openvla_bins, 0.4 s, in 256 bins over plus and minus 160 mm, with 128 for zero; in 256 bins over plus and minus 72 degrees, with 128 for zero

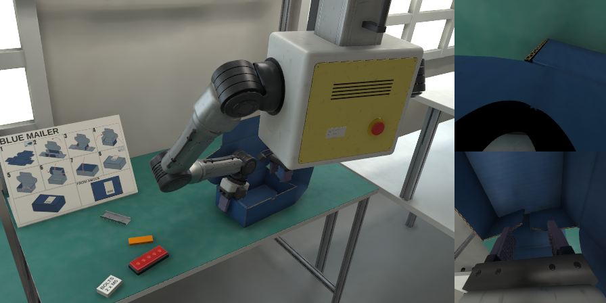R 204 86 1596, -8 87 49, -62 -43 66, 59. L -1 196 1489, -32 91 28, 72 4 70, 28. Base. Camera 1733, 7 -87 -49

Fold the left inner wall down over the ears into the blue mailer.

128 128 128 128 128 128 169 131 130 132 128 128 128 87 128 128 128
